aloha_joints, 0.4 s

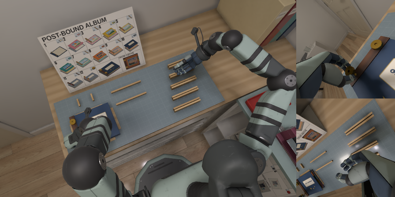R joints 122 52 76 89 69 -44 45, 508 -173 188, -1 96 -28, 16 -28 -95, 17, tips 13 24 104, 17 54 105, 3 54 105, -11 55 102. L joints 154 5 10 126 50 -21 69, 407 331 78, 0 0 -100, -9 -100 0, 18, tips 13 -24 104, 20 -56 105, 5 -54 105, -9 -36 47. Torso joints 637. Base. Camera 154 119 952, 33 -15 -93, -40 -92 1
[2.685, 0.093, 0.177, 2.194, 0.880, -0.358, 1.207, 0.23, 0.013, -0.024, 0.104, 0.020, -0.056, 0.105, 0.005, -0.054, 0.105, -0.009, -0.036, 0.047, 2.131, 0.906, 1.325, 1.559, 1.204, -0.763, 0.782, 0.22, 0.013, 0.024, 0.104, 0.017, 0.054, 0.105, 0.003, 0.054, 0.105, -0.011, 0.055, 0.102, 0.637, 0.000, 0.000, 0.000]

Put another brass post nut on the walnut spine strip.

[2.677, 0.094, 0.180, 2.207, 0.877, -0.343, 1.222, 0.04, 0.014, -0.038, 0.099, 0.019, -0.048, 0.103, 0.005, -0.047, 0.102, -0.009, -0.035, 0.048, 2.131, 0.905, 1.325, 1.559, 1.204, -0.763, 0.782, 0.22, 0.013, 0.024, 0.104, 0.018, 0.055, 0.105, 0.003, 0.054, 0.105, -0.011, 0.055, 0.102, 0.637, 0.000, 0.000, 0.000]
